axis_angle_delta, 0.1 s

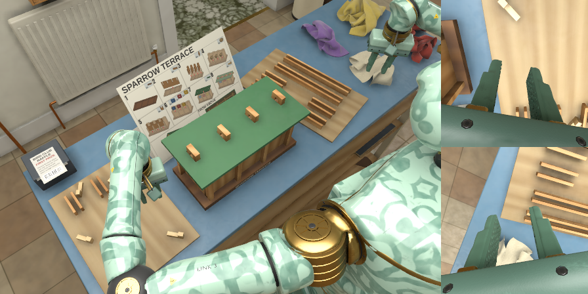R 417 -323 264, 1 1 -100, 65 76 1, 34. L 384 445 195, -8 -4 -100, 13 99 -5, 30. Base. Camera -41 471 1005, 48 -26 -83, -48 -88 0

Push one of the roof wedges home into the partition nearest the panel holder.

right position: 0.0 0.0 0.0
left position: -1.7 -1.0 -3.0; rotation: 0.00 0.15 0.99 13.8
base: 0.0 0.0 0.0
